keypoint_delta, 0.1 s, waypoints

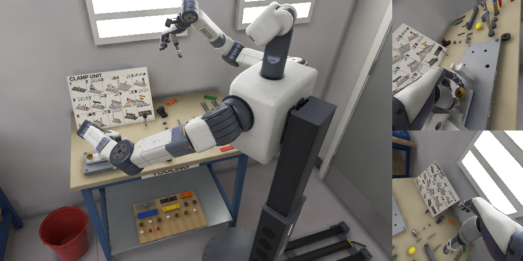R -107 553 1241, 0 100 0, -74 0 67, 96, tips 15 -12 123, 21 106 124, 4 106 125, -13 107 122, -28 104 102. L -370 955 1012, 2 100 1, -44 2 -90, 6, tips 2 -32 124, 28 -61 126, 7 -44 69, -10 -42 62, -22 -40 56. Base. Camera 1015, 1 63 77, 100 -2 0

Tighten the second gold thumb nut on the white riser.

R500500500 L500500500502501504498501496t496500500i504501500m500500498l501500499 B500500500
